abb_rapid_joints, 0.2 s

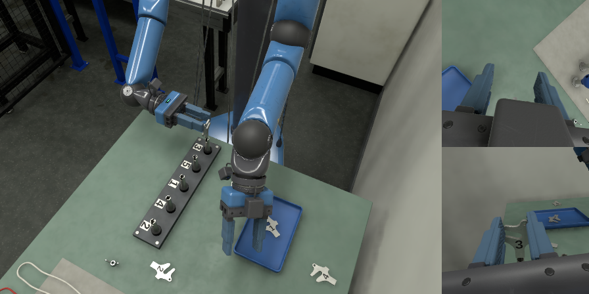R joints -21 11 47 96 -81 52, 375 130 147, -17 98 0, 98 17 10, 31. L joints 17 8 87 -12 -52 41, 602 413 169, 60 36 -72, 71 -65 28, 57. Torso joints 832. Base. Camera 827 521 869, -47 -34 -82, -59 80 0
T_ROB_R: MoveAbsJ [-20.7,11.3,46.6,95.8,-80.9,51.6], vmax, fine, tool0;
T_ROB_R: g_MoveTo 31.2;
T_ROB_L: MoveAbsJ [16.9,7.7,86.9,-12.1,-51.8,40.9], vmax, fine, tool0;
T_ROB_L: g_MoveTo 56.6;
Set_torso [831.5];
Set_base [0.0,0.0,0.0];

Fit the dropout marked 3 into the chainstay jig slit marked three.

T_ROB_R: MoveAbsJ [-20.7,12.0,44.8,95.9,-81.0,50.5], vmax, fine, tool0;
T_ROB_R: g_MoveTo 0.0;
Set_base [0.1,0.0,0.0];
